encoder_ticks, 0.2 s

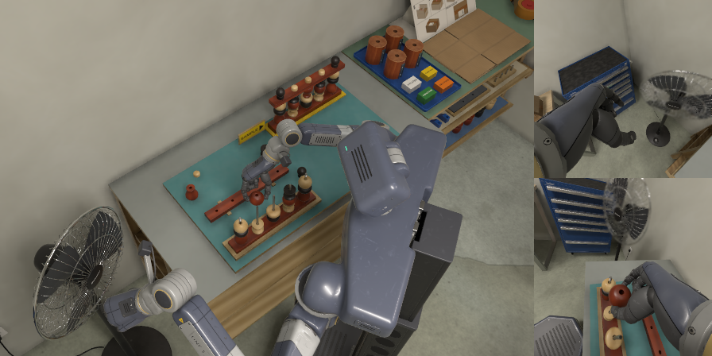R joints 78 55 -87 116 77 -67 9, 397 -146 244, -20 34 -92, 86 50 0, 27, tips 15 17 125, 15 74 125, 6 45 63, -10 42 56, -22 41 51. L joints 80 99 -59 100 78 -85 74, 497 384 495, 29 -29 -91, -70 -71 0, 37, tips 15 -11 124, 15 -83 126, 6 -43 74, -10 -40 66, -21 -39 59. Torso joints 687. Base. Camera 31 686 1650, 21 -53 -82, -93 -38 1
2931,2671,1055,3363,2921,1281,2149,27,15,17,125,15,74,125,6,45,63,-10,42,56,-22,41,51,2959,3171,1376,3186,2931,1085,2890,37,15,-11,124,15,-83,126,6,-43,74,-10,-40,66,-21,-39,59,687,0,0,2048

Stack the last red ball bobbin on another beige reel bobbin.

2937,2660,1042,3364,2914,1286,2142,12,16,31,123,16,61,123,6,45,63,-10,42,56,-22,41,51,2959,3170,1376,3187,2931,1085,2890,37,15,-11,124,15,-83,126,6,-43,74,-10,-41,66,-21,-39,59,687,0,0,2048
